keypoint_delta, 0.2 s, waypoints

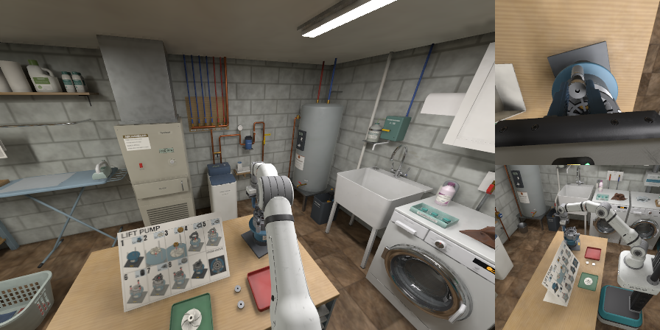R 51 570 769, -1 100 0, 92 1 38, 24. Base. Camera 780, 0 39 92, 100 0 0

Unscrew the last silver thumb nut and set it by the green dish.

R501496499528501502472501500 B500500500
